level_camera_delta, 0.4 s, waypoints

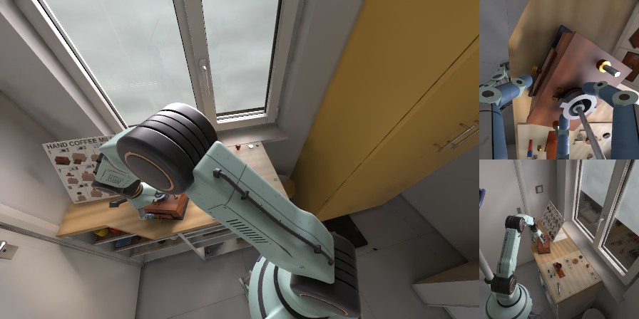R -350 625 296, 2 98 17, 9 -17 98, 78, tips 0 -52 147, 33 28 145, -34 30 145. Base. Camera 733, 0 76 65, 100 0 0

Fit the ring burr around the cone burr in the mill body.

R500502498500499500509t500500499i510499502m492499502 B500500500
